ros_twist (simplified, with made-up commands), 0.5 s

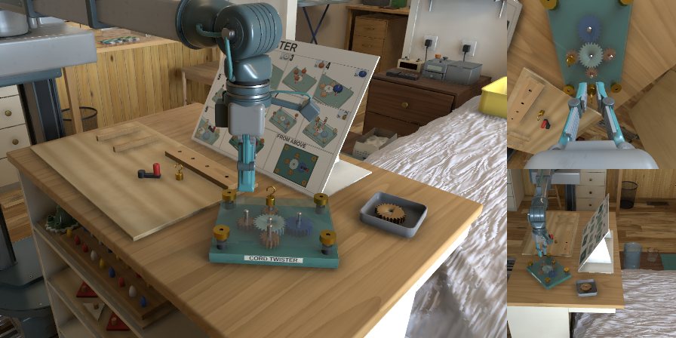R 924 45 113, 0 0 -100, 64 -77 0, 15. Base. Camera 1342 -390 430, -61 66 -44, 73 69 2

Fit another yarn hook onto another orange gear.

twist: {linear: {x: 0.000, y: 0.000, z: -0.082}, angular: {x: 0.00, y: 0.00, z: 0.02}}
gripper: {position: 0.000}
cmd_vel: {linear: {x: 0.000, y: 0.000}, angular: {z: 0.000}}
